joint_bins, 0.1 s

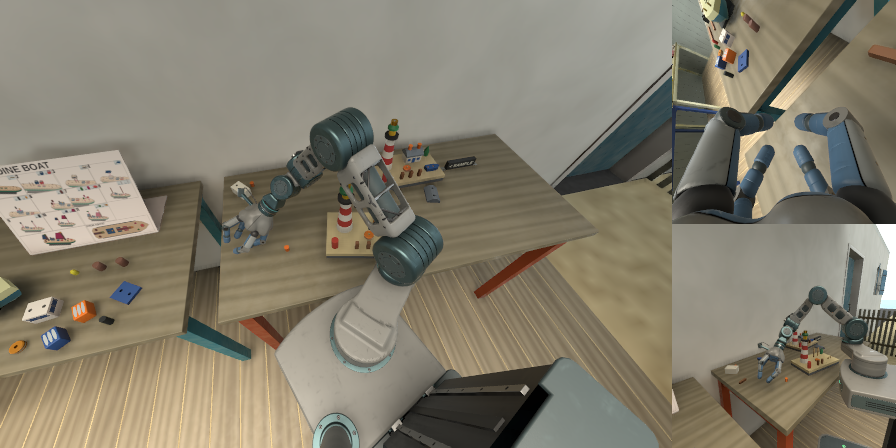R joints 68 -77 43 107 -45 6 138, 516 147 87, 15 73 -67, -34 -60 -73, 45, tips 0 -32 158, 32 0 158, 0 32 158, -32 0 158. Torso joints 592. Base. Head -35 54. Camera -1 121 754, 48 -34 -81, -58 -82 0

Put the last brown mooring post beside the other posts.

118 150 139 112 118 137 148 72 128 128 128 128 128 128 128 128 128 128 128 128 128 128 128 128 128 128
